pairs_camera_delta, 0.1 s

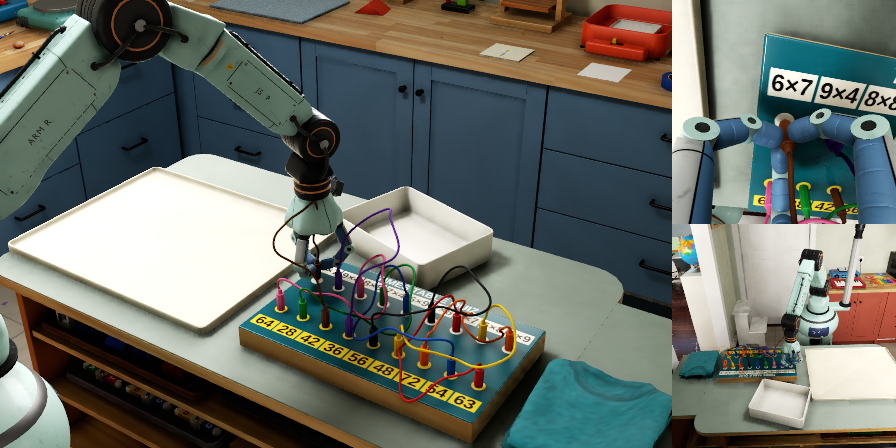R -33 79 1515, 3 87 49, 58 39 -72, 9, tips 0 -10 128, 13 5 130, -13 5 130. Base. Camera 1669, -2 -87 -49

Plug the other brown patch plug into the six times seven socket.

position x=+0 y=+8 z=+4 rotation rx=+0.0 ry=-0.1 rz=+0.2 grip=-9 thumb thumb_x=+0 thumb_y=+11 thumb_z=-9 index index_x=-21 index_y=-10 index_z=-19 middle middle_x=+22 middle_y=-10 middle_z=-20 | base forward=+0 left=+0 turn_left=+0.0
